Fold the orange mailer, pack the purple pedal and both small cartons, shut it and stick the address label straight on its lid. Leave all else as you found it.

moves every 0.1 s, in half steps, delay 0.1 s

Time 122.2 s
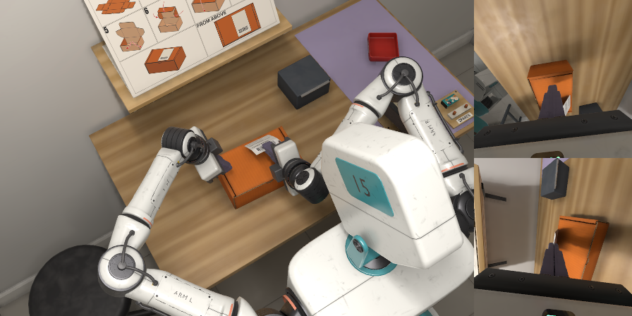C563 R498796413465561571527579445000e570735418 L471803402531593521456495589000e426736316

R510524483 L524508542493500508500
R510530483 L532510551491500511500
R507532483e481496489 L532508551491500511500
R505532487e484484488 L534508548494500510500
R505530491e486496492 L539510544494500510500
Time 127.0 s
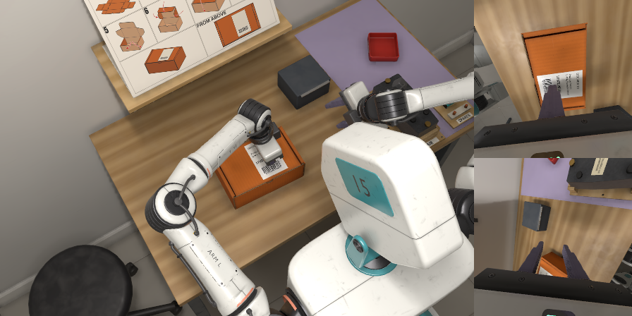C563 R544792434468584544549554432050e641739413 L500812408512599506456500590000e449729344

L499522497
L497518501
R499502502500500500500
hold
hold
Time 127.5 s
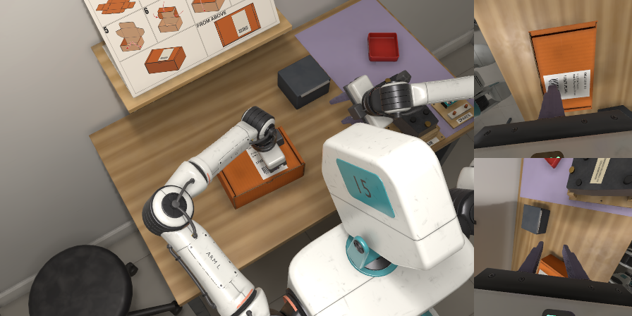C563 R546791436469585543550553432050e642739413 L501813406512599507456499590000e448729343

hold
L497500501
L494482499500500500540
R500500500 L479454492503500499540
L460436481507500500540
L437446470509502501540e456474433
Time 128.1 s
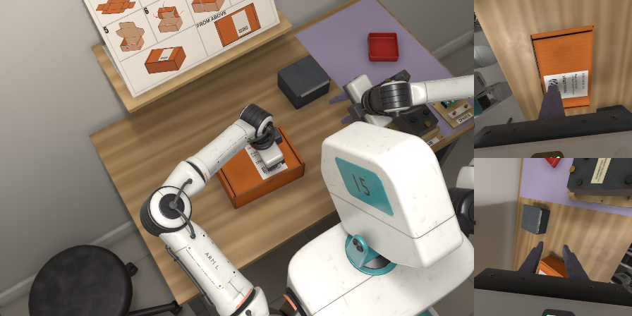C563 R546792436469585543550553432050e642740413 L499809405512599507456499590008e447727341

L419464464509502501520e448486423
L412472460507500500500e445498419
L410474459506500501500e451502418
L412476460506500501500e457508419
L412474460506500501500e462512418
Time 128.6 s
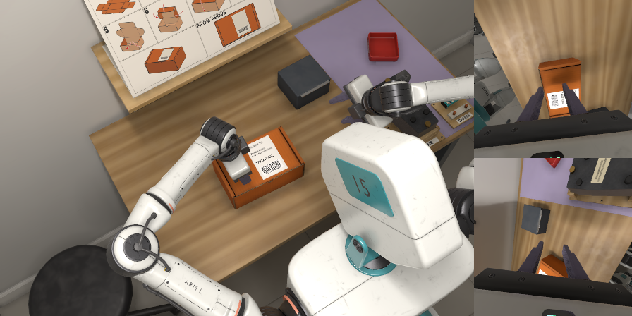C563 R546792436468585543550553432050e642740413 L478798395512598515456492589050e433724320

L412474460506500501500e467516418
L412474460508500502500e470520420
L412476460508500502500e476524423
L417478463506500501500e484522433
L449486477e493512461
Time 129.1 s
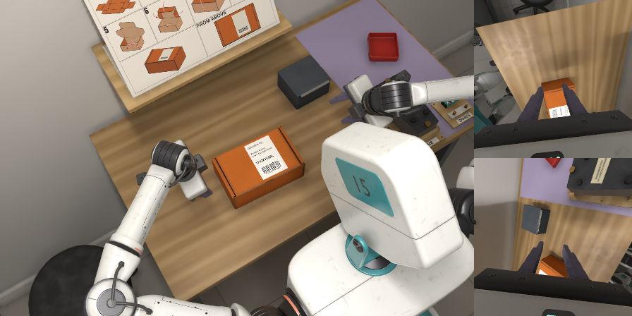C563 R546792436468585543550553432050e642740413 L454791384511597523456484589050e424729297

L483496493500500500500
L499500502
hold
hold
hold
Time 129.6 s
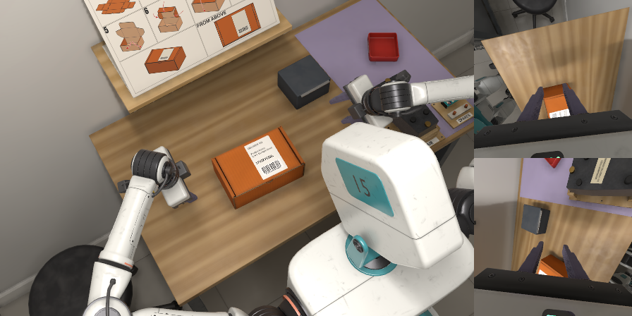C563 R546792436469585543550553432050e642740413 L448789381512596524456483588050e423731292

hold
hold
hold
hold
hold
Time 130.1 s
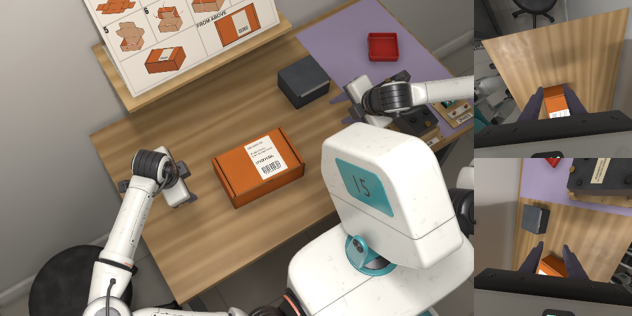C563 R546792436469585543550553432050e642740413 L448789381511596524456483588050e423731292

hold
hold
hold
hold
hold
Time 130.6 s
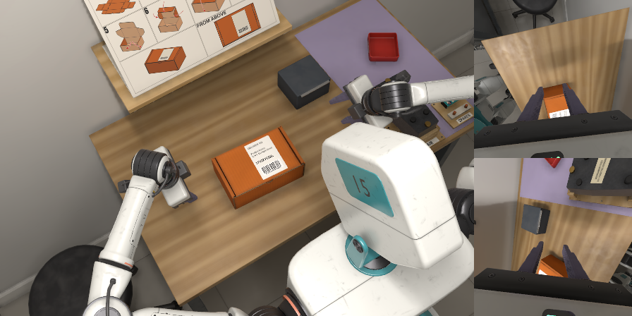C563 R546792436469585543550553432050e642740413 L448789381511596524456483588050e423731292

done
